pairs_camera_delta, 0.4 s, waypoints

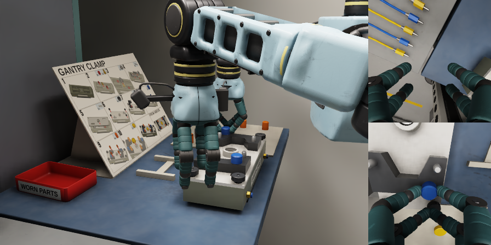R 112 9 998, 1 94 35, -97 -8 24, 16, tips 19 -17 129, 19 16 130, -19 5 126, -19 -5 126. L 15 71 579, 0 96 27, -12 -26 96, 52, tips 18 34 131, 19 -34 131, -19 -34 131, -19 34 131. Base. Camera 370, 0 -96 -26

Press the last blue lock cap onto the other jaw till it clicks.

R: position x=+0 y=+7 z=+2 rotation rx=+0.0 ry=+0.0 rz=+0.1 grip=-15 thumb thumb_x=+0 thumb_y=+29 thumb_z=-16 index index_x=+1 index_y=-43 index_z=-32 middle middle_x=+0 middle_y=-30 middle_z=-23 ring ring_x=+0 ring_y=+30 ring_z=-22 | L: position x=+0 y=+0 z=+0 rotation rx=-0.1 ry=+0.0 rz=+0.0 grip=+1 thumb thumb_x=+0 thumb_y=+0 thumb_z=+0 index index_x=+0 index_y=+0 index_z=+0 ring ring_x=+0 ring_y=+1 ring_z=+0 | base forward=+0 left=+0 turn_left=+0.0
